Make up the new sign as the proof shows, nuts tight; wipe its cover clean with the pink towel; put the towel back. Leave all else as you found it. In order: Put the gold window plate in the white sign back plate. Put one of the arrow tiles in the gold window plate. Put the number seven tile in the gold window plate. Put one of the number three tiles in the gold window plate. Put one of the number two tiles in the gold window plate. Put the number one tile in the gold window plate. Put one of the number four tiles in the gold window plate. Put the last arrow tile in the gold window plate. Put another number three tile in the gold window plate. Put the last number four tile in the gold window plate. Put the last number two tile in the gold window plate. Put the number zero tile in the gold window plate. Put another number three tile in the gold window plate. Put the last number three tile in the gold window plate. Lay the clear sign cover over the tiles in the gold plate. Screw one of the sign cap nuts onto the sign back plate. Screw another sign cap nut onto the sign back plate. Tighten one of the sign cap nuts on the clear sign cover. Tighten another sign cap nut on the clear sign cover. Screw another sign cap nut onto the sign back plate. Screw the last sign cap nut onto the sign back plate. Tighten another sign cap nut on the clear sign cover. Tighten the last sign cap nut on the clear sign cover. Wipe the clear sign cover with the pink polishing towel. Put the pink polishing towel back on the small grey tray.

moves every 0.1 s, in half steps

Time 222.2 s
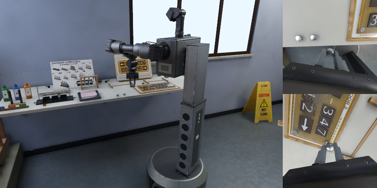C520 R569643778500600500415500552025e619543788 L479640692500600500599500512025e441543650

R535552492500446500500 L601524604500480500500
R518538494500470500500 L596528597500482500500
R507524498 L588530588503484500500
L570532569503488500500
L548532546503492500500
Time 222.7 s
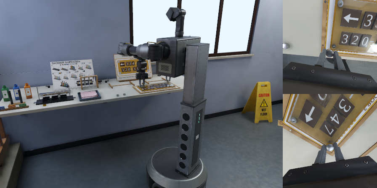C520 R572651777500600500406500535025e621548788 L499646712500600499597500524025e461552672

L524528524
L508522509500498500500
R498500499
hold
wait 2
R501500498 L498502499
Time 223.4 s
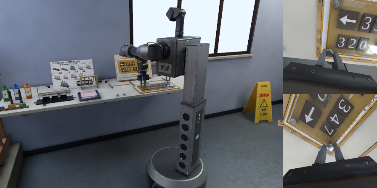C520 R572651777500600500406500535025e621548788 L502650715500600500597500526025e465556675

R500502497 L498504499
R500504497 L500508497e502496501
R498508496 L500508497502500501500
R500510497 L500510497
R501510496 L498510499
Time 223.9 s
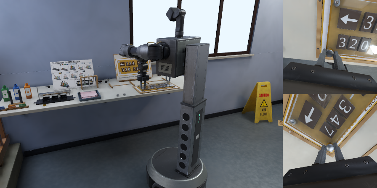C520 R572652776500600500407500535025e621548788 L502652715500600500597500526025e465555675

R501506498 L498508499
R501506498500506500500 L498506499500506500500
R501506498497542500500 L500502500500544500500
R500506497497584500500 L500502500500586500500
R500506497497612500500 L500502500500614500500
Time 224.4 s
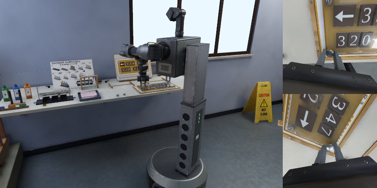C520 R572653777500600500418500557025e621550788 L501653715500600500600500501025e465555676

R498502499500618500500e500506500 L500502500500620500500e513468513
R497500498500620500500 L500502500500622500500
R497500498500620500500 L500502500500622500500
R498500499500622500500 L500502500500624500500
R498500499500620500500e503504500 L500502500500622500500e508484506
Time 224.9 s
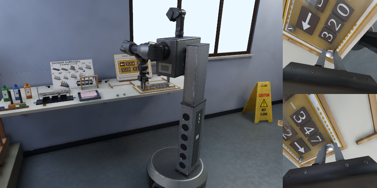C520 R572653777500600500491500600025e622552788 L501653715500600500564500423025e468548678

R498500499500620500500 L500502500500622500500
R497500500500620500500 L500502500500622500500e503496502
R497500500500620500500 L500502500500622503500e500502503
R497500500500620500500 L500502500502620501500e498504499
R497500500500620500500 L500502500500620500500e497504500
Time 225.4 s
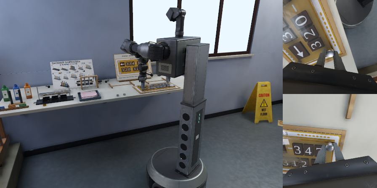C520 R572653776500600500583500555025e623553788 L501653715500600501461500408025e469546678

R500500500500620500500 L500502500500622500500
R500500500500618500500 L500502500500622500500e501506498
R500500500500618500500e503504500 L500502500499622502500e503504502
R500500500500618500500 L500502500499620502500e497510500
R500500500500620500500 L500502500499620502500e500504503
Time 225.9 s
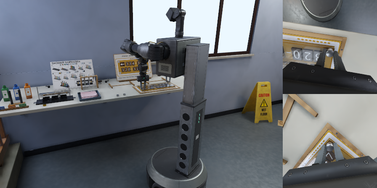C520 R572653776500600500596500472025e624554787 L501653715500600500404500473025e469547678

R500500500500620500500 L500502500500622500500e503502500
R500500500499620502500 L500502500500622500500e500502500
R500500500499620502500 L500502500500622500500
R500500500499620502500 L500502500502622501500e500500500
R501500498500620500500 L500502500502624501500e502498501
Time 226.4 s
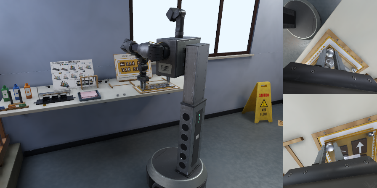C520 R572653777500600500520500402025e625556787 L502653715500600500432500573025e469546679

R501500498498618499500 L500502500502622501500e497508498
R501500498498618499500 L500502500500622500500e497506500
R500500497497618500500 L500502500502620501500e498504499
R500500497497620500500 L500502500502620501500
R500500497497612500500 L500502500502614501500
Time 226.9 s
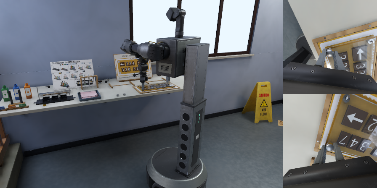C520 R572653777500600501431500428025e625557787 L502653715500600500523500597025e469546679

R500500497499578502500 L500502500500578500500
L500502500500536500500
L500502500500508500500
hold
hold
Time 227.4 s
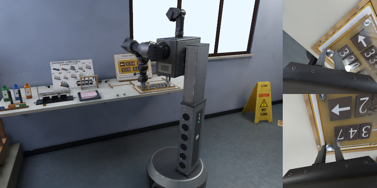C520 R572653777500600501411500455025e625558787 L502653715500600500555500583025e471543679

R498500499497498500510 L500502500500498500510
R498500499497490500508 L499502502500488500509
R498500499499452502500e497494500 L499502502500452500500
R498500499502412501500 L497498500500412500500
R500498500502384501500 L498498499500388500500
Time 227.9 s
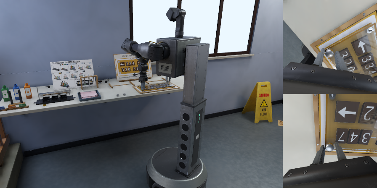C520 R572653776500600500426500433033e625558787 L501653715500600500531500595034e469546679

R500498500500378500500 L500500497500382500500
R500498500500376500500e496488502 L500500500500380500500
R500500500500378500500 L502500501500380500500
R500500500500378500500 L500500500502380501500
R500500500500378500500 L501500498500380500500
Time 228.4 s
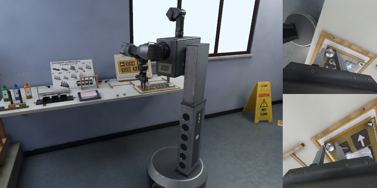C520 R572653776500600500516500401033e625556787 L501653715500600500439500579034e466553676

R500500500500378500500 L498500499500382500500
R500500500502378501500e496488502 L500500500500380500500
R501500498502378501500 L500500500500380500500e495522493
R498498499502378501500 L500500500500382500500e500504500
R500498497500378500500 L498500499500382500500
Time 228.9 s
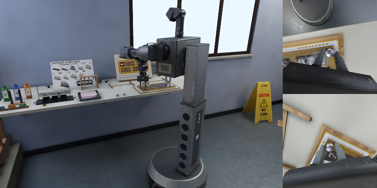C520 R572653776500600500592500460033e624554787 L501653715500600500400500493034e464559674

R500500500500378500500 L501500498500382500500e500500500
R500500500500376500500 L501500498500380500500
R500500500502378501500 L500498500500380500500e502492501
R500500500502378501500 L500500500500380500500
R500498500502378501500 L500498500500382500500e503488505
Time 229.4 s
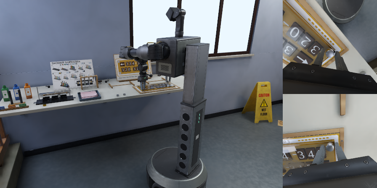C520 R572653776500600500583500555033e623553788 L501653715500600500449500414034e464560674

R500500500500378500500 L501500498500382500500
R500500500500380500500 L500500500500382500500e503488505
R500500500500378500500 L500500500500380500500
R498498499502378501500e493488502 L500498500500380500500e502496501
R500498497502378501500 L500500497500380500500e500502500
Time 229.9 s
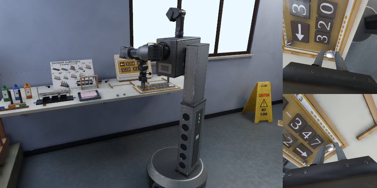C520 R572653777500600500499500600033e622552788 L502653715500600500543500410034e464560674

R500498500502378501500 L498500499500380500500e500496500
R500500500500378500500 L498500499500382500500e502502501
R500500500500378500500 L500500500501380498500e498500499
R501500498500378500500 L500500500501380498500e497502498
R501500498500384500482 L500500500500388500481
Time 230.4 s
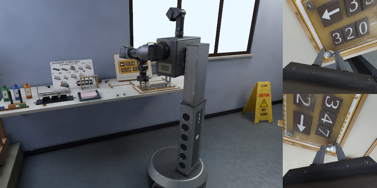C520 R572653776500600500416500554033e621549788 L501653715500600501599500485034e464559674

R500500500500418500500 L501500498500422500500
R500500500500468500500 L500500500500468500500
R500500500500534500500 L500500500500534500500e503486505
R500500500500586500500 L500500500500586500500
R500500500500616500500 L500500500500616500500
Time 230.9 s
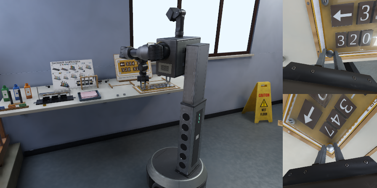C520 R572653776500600500410500543025e621550788 L501653715500600500600500495025e464559674

R500500500500626500500e501508498 L500500500500622500500
R500500500500624500500 L500500500500622500500
R500500500498624499500 L500500500500624500500e513462513
R500500500498624499500 L500500500499624502500
R500500500498624499500e500504500 L500500500499624502500
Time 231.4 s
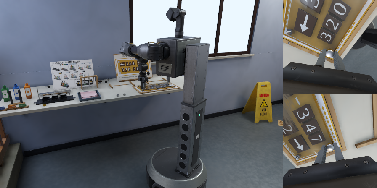C520 R572653776500600500489500599025e622552788 L501653715500600500549500413025e467551677

R500500500498624499500 L500500500500624500500
R501500498498624499500 L500500500500622500500e509478507
R501500498497624500500 L500500500500624500500e503486505
R500500497499624502500 L500500500500622500500e500500500
R500500497499624502500 L500500500500624500500
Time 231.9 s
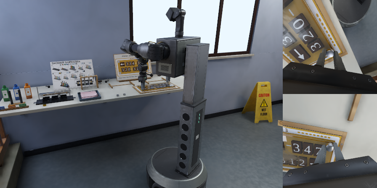C520 R572653777500600500578500562025e623553788 L501653715500600500453500412025e469547678

R500500497499624502500e503504500 L500500500502622501500e500500503
R500500497499624502500 L500500500502622501500e500500500
R500500497499624502500 L500500500500622500500e497502500
R500500497499624502500 L500500500500624500500e500502500
R500500497499622502500 L500500500500622500500e503502500
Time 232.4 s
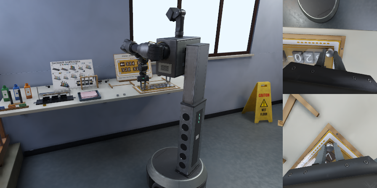C520 R572653777500600500594500466025e623554788 L501653715500600500400500493025e469546678

R498500499499622502500 L500500500502622501500e496506499
R497500498499624502500 L500500500502624501500
R497500498499624502500 L500500500502624501500e500500500
R497500498499624502500 L500500500502624501500e502496501
R498500499499624502500 L500500500502622501500e498502499
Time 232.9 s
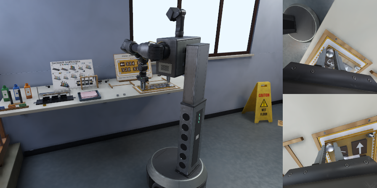C520 R572653777500600500531500405025e624556787 L501653715500600500433500574025e469546678

R498500499499624502500 L500500500502622501500e497502500
R498500499500624500500 L500500500502622501500e500500500
R497500500500622500500 L500500500502622501500
R497500500500624500500 L500500500502624501500
R497500500500618500500 L500500500502616501500
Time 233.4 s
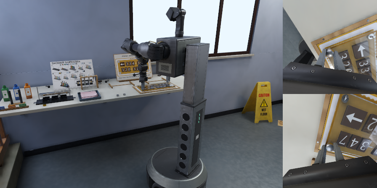C520 R572653776500600500429500430025e625558787 L501654715500600500536500593025e470544679

R497500500500578500500 L500500500500578500500
R497500500500536500500 L500500500500536500500
hold
hold
hold
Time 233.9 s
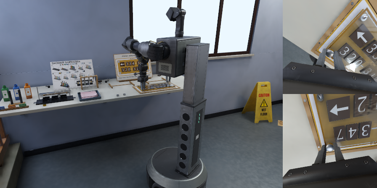C520 R572653776500600500409500459025e625559787 L501654715500600500566500575025e472542680

R497500500500498500510 L500500500500498500510
R497500500500488500508 L500500500500488500508
R497500500502452501500e499494502 L500500500500452500500
R500500500500410500500 L498500499500412500500
R500498500500384500500 L498500499500386500500
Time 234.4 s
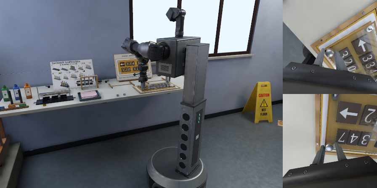C520 R572653776500600500430500428033e625558787 L502654715500600500534500594033e471544679

R501498498500378500500e499490502 L498500499500380500500
R500500500502376501500 L500500500500378500500
R500500500500376500500 L500500500500378500500
R500500500500378500500 L500500500500378500500
R500500500500378500500e496490502 L500500500500378500500
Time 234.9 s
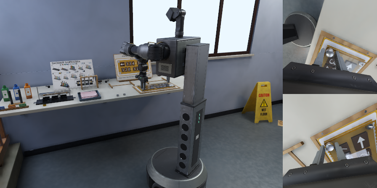C520 R572653776500600500523500403033e625557787 L501653715500600500439500580033e467552677

R500500500502376501500 L500500500500378500500
R501498498502378501500 L498500499502380501500
R501500498500378500500 L500500497502378501500
R500500500500378500500e494492501 L501500498500378500500e495524493
R500500500500376500500 L500500500500378500500e498506496
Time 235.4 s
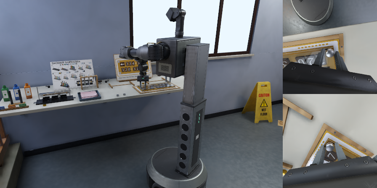C520 R572653776500600499594500467033e624555787 L501653715500600500400500492033e464559674

R500498500502378501500 L500500500500380500500e502498501
R501500498502378501500 L500500500500380500500e500496500
R500500500502376501500 L500500500500378500500
R500498500500378500500 L500500500500378500500e502500501
R498500499500376500500 L498500499500378500500
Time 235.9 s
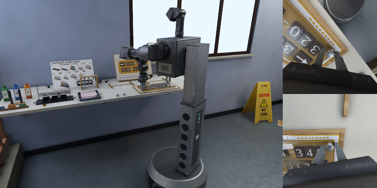C520 R572653776500600500584500554033e623553788 L501654715500600500444500417033e464560674

R498500499502378501500 L500500500500378500500e500492500
R500500500502378501500 L500500500500378500500e500498500
R500498500502376501500e493488502 L500500500500378500500e502492501
R500500500500378500500 L501500498500378500500e500502500
R500500500500376500500 L498498499500378500500e498494499
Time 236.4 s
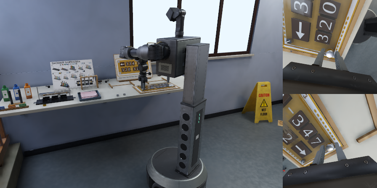C520 R572653776500600500500500600033e622551788 L501653715500600500539500408033e464559674

R500500500500378500500 L498500499500378500500e500502500
R500498500500378500500 L500498500500380500500e500496500
R500498500500378500500 L501500498500378500500e500502500
R501500498500378500500 L500500500500378500500e500496500
R501500498502384501482 L500500500500384500482e500500500
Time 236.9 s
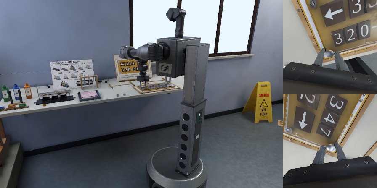C520 R572653776500600500416500554033e621549788 L501653715500600500598500482033e464559674

R498500499502420501500 L500500500500420500500
R500500500500466500500 L500500500500468500500
R500500500500534500500 L500500500500534500500
R500500500500586500500 L500500500500586500500
R500500500498616499500 L500500500500616500500e507470508
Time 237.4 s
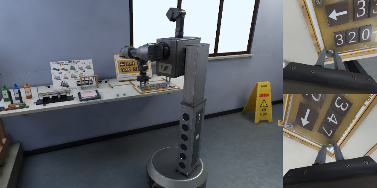C520 R572653776500600500411500545025e621550788 L501653715500600500600500492025e465558675

R500500500498622499500 L500500500500622500500
R500500500500624500500 L500500500500624500500
R500500500498624499500e503504500 L500500500500624500500e509466507
R500500500498624499500 L500500500500624500500
R500500500500624500500 L500500500500622500500e516462512
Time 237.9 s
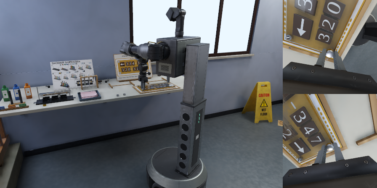C520 R572653776500600500499500600025e622551788 L501654715500600500538500408025e467551677

R500500500499624502500 L500500500500622500500
R500500500499624502500 L500500500500624500500e505482507
R498500499499624502500e506504499 L500500500499624502500e502500504
R498500499497624500500 L500500500499622502500
R498500499497624500500 L500500500500622500500e502498501
